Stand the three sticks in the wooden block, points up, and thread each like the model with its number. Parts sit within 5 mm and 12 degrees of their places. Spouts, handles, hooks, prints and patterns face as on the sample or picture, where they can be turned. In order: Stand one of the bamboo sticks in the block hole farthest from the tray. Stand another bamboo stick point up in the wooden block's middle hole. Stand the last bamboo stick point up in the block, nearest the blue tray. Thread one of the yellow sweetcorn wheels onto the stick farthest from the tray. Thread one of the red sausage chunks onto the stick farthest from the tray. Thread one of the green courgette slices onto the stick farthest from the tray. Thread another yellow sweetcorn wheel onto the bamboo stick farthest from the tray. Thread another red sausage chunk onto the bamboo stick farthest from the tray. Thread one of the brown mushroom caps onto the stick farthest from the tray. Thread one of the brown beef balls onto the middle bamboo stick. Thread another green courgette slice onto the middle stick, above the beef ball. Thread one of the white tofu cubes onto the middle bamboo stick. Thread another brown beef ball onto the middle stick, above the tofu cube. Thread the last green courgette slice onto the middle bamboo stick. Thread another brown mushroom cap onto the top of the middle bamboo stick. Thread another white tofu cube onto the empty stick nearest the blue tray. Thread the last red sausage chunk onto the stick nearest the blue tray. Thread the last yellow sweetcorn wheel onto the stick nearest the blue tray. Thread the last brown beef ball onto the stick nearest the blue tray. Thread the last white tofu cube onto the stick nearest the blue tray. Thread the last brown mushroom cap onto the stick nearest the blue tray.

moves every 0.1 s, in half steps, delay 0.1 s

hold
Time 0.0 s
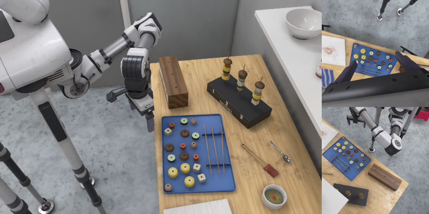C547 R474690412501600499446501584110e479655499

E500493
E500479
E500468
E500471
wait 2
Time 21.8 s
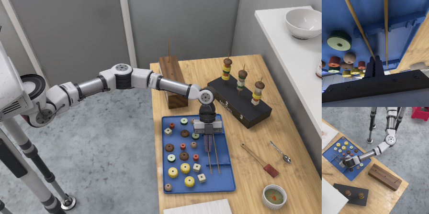C547 R536754420501582443600500502003e449701479

hold
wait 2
R500470500500500500504
R499440504
R495416517507502497500
R488416530513506494500
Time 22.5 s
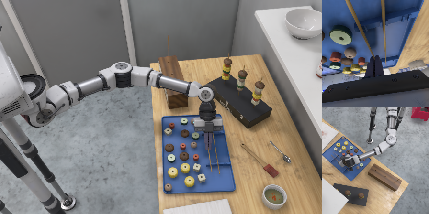C547 R536746420502582443600500502002e448695481

R480424553522510490500
R474438572529514487500
R470452584533516486500
R469460586534516484500
R469466586536516484500
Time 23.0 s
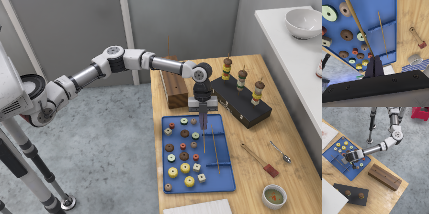C547 R530730436506593463599490491002e440679490

R469464586535516486500
R472464584535518486500
R472462584534516484500
R472464580534516484500
R475466577536516484500
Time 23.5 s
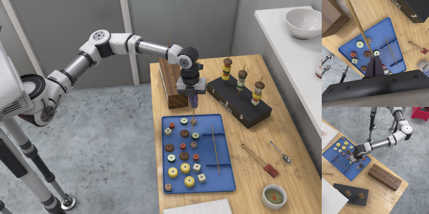C547 R522720458516598491594482472002e428666497

R478468573535516486500e452464519
R479468569535516486500
R480470563534516484500
R482472560534516484500
R485472556534516484500
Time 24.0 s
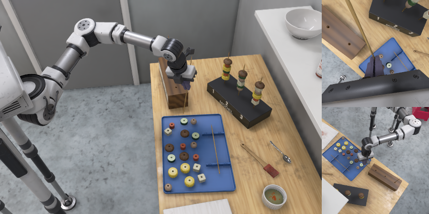C547 R516712475530594518586481453002e415657502

R485472554536516484500
R486474550536516484500e456500516
R487474546536516484500e458512518
R489476545534516484500e459506514
R490474543534516484500
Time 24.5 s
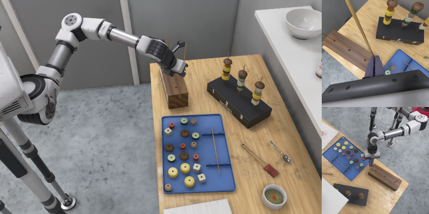C547 R513705489546579540576487437002e403656505

R490476539534516484500e457498510
R491478535533514486500e464522516
R492482529529512487500e469526514
R494486521522510490500
R498492512513506494500
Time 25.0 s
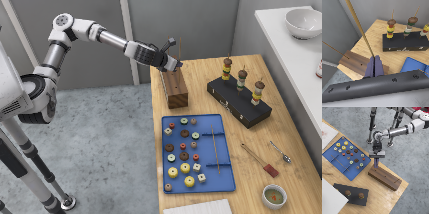C547 R510699498561560553567498426002e394658508

R499498504
hold
hold
R491500527498500500508
R481502555
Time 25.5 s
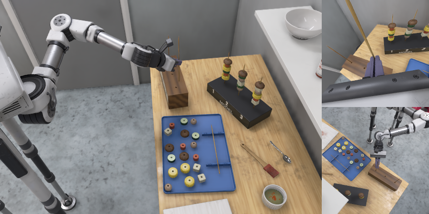C547 R510699499562557554565500424002e392658508

R472504584
R470508590
R475518579e450514507
R481528555
R491532527
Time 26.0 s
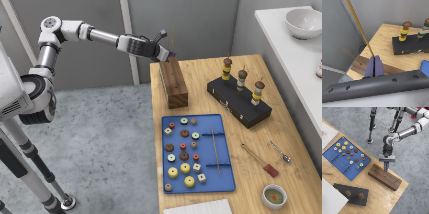C547 R503701518562557553565499424002e379662510

R496534509
R500532500
R500536498
R500550498
R500564500e507536505
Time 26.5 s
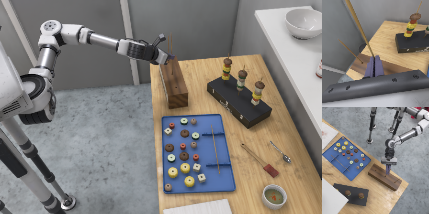C547 R503710521562557554566499424002e379669512

R500570500e507540505
R500564498e505538505
R500552498e501532504
R500536500e502524502
R500518500e502508500
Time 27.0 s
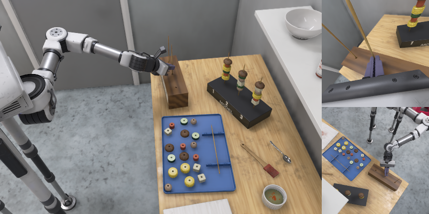C547 R503726520562557554565500424002e381677513

Re502504500
hold
hold
R498500500500500500511
hold
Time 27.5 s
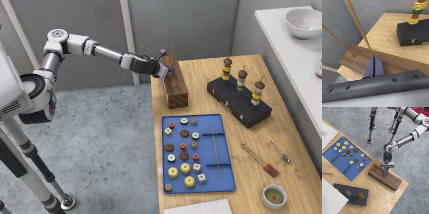C547 R503727520562557554566500425002e381678513

R500500500
hold
hold
hold
hold
